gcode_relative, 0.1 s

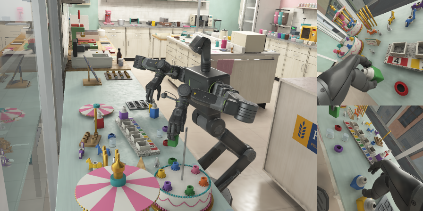R 358 -51 114, -1 0 -100, 90 44 -1, 57, tips 15 11 124, 23 83 126, 6 83 125, -10 40 66, -22 39 60. L 454 391 88, -1 0 -100, -71 -70 1, 39, tips 15 -20 125, 24 -73 126, 6 -74 126, -10 -40 60, -21 -39 54. Base. Camera 1100 1535 724, -41 -84 -35, -90 42 5

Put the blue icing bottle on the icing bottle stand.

T1 G91 G1 X0.0 Y0.0 Z0.0 A0.0 B0.0 C0.0 S57.7
T2 G91 G1 X6.6 Y-6.4 Z10.3 A0.2 B-0.3 C-6.4 S23.7
